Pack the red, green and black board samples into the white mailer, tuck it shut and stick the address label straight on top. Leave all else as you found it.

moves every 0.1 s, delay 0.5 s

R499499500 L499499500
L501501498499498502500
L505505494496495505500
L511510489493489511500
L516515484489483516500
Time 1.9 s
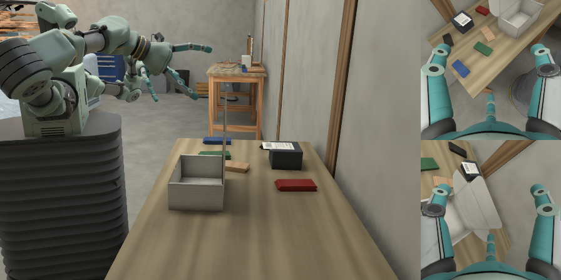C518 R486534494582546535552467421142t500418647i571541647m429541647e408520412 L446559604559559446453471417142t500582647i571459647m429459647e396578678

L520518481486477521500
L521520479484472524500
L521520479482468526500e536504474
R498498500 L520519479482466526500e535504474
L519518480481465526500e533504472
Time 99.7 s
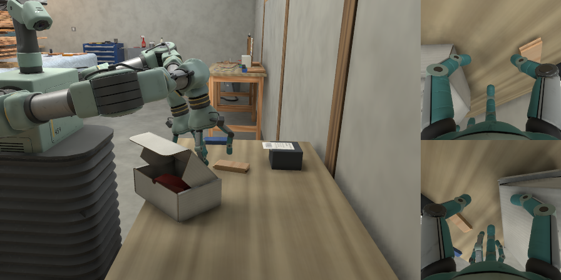C518 R502590488523597503403523497080t500452647i541524647m459524647e449534427 L484606530529596496528495596080t500548647i541476647m459476647e453528597

R499533493 L479499481500497500500
R494530500502501501500 L484499483
R492524505 L490499484500498501500
R491515507 L497499487
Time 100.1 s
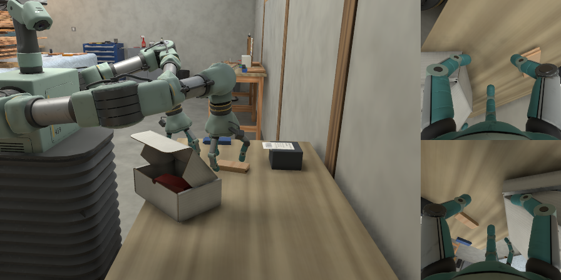C518 R510592481508598520400507504080t500452647i542524647m459524647e450540425 L478606531528596497525496597080t500548647i541476647m459476647e452526598

R491508508 L502499489
R493502506 L504499492500500500500
R494499505 L504499494
hold
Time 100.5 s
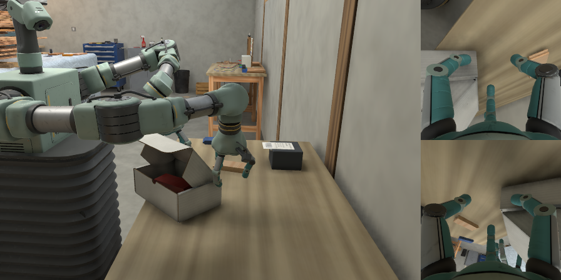C518 R512602477501596528400499506080t500452647i542524647m459524647e450548424 L472606525528596498522495597080t500548647i541476647m459476647e454526592

hold
Ri499501500
R498499501
Ri498502500 Li498498500
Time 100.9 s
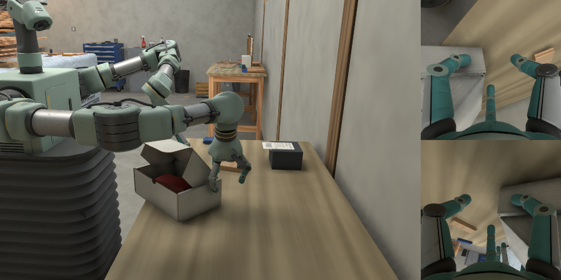C518 R509607479502596528400500506080t500452647i542524647m459524647e450551422 L472606521527596499521495598080t500548647i541476647m459476647e456526588

hold
Li497498500
R498499503i498503500 L501499499
R497499504i497503500 L503499498i496497500
R496499505
Ri496503500 L504499498
R498499501500504500500 L508499500500501499500i494497500
R501499498500507500500i494505500 L514499502499502499500
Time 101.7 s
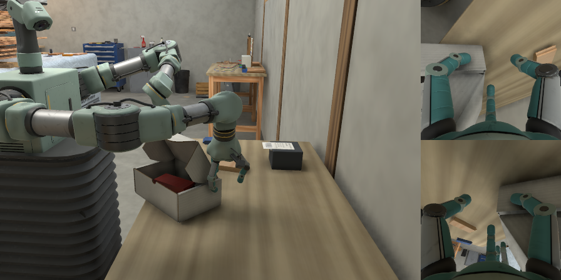C518 R509606480502596528400500506080t500452647i543523647m459524647e450551422 L472606520527596498521496598080t500548647i543477647m459476647e456526587

R503499495500511500500 L521499505499504499500i491497500
R504499493501513501500i493506500 L526499507499505499500
R504499491501516501500 L530499508499506499500i489497500
R504499490501518501500i492507500 L533499508499506499500i488497499e499504507
